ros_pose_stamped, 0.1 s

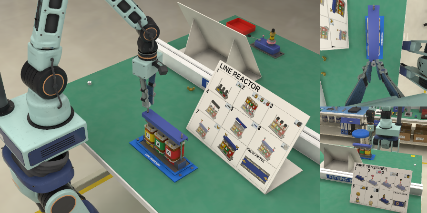R 357 -94 197, 0 0 -100, -97 -25 0, 16. Base. Camera -452 -1120 1165, 51 61 -61, 77 -64 0
pose: {position: {x: 0.3569, y: -0.0937, z: 0.1965}, orientation: {x: 0.792, y: -0.611, z: -0.001, w: 0.002}}
gripper: {position: 0.0159}
base: {forward: 0.0000, left: 0.0000, turn_left: 0.000}

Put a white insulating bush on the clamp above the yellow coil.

pose: {position: {x: 0.3568, y: -0.0937, z: 0.1902}, orientation: {x: 0.792, y: -0.610, z: -0.001, w: 0.002}}
gripper: {position: 0.0062}
